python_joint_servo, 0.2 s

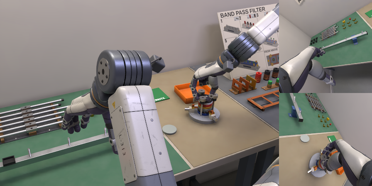R joints 118 32 -120 121 -116 55 -97, 501 -61 95, -1 0 -100, 95 30 -1, 22, tips 14 28 124, 24 65 125, 6 65 125, -10 42 56, -22 42 51. L joints 21 78 18 116 80 -97 21, 438 445 242, 0 0 -100, -100 0 0, 96, tips 15 12 123, 21 -106 124, 4 -106 125, -13 -107 122, -28 -104 102. Torso joints 634. Base. Camera -7 771 665, 61 -62 -50, -72 -70 -1
right.servo_j([2.063, 0.566, -2.093, 2.119, -2.022, 0.964, -1.701])
right.gripper.move(0.022)
right.move_thumb(0.014, 0.028, 0.124)
right.move_index(0.024, 0.065, 0.125)
right.move_middle(0.006, 0.065, 0.125)
right.move_ring(-0.010, 0.042, 0.056)
right.move_little(-0.022, 0.042, 0.051)
left.servo_j([0.373, 1.355, 0.311, 2.017, 1.397, -1.689, 0.374])
left.gripper.move(0.096)
left.move_thumb(0.015, 0.012, 0.123)
left.move_index(0.021, -0.106, 0.124)
left.move_middle(0.004, -0.106, 0.125)
left.move_ring(-0.013, -0.107, 0.122)
left.move_little(-0.028, -0.104, 0.102)
torso.move(0.634)
base.move(0.000, 0.000, 0.000)

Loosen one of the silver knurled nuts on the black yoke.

right.servo_j([2.052, 0.412, -2.054, 2.079, -1.959, 1.289, -1.222])
right.gripper.move(0.026)
right.move_thumb(0.015, 0.027, 0.124)
right.move_index(0.024, 0.067, 0.125)
right.move_middle(0.006, 0.067, 0.125)
right.move_ring(-0.011, 0.043, 0.055)
right.move_little(-0.021, 0.041, 0.051)
left.servo_j([0.372, 1.354, 0.311, 2.017, 1.396, -1.688, 0.373])
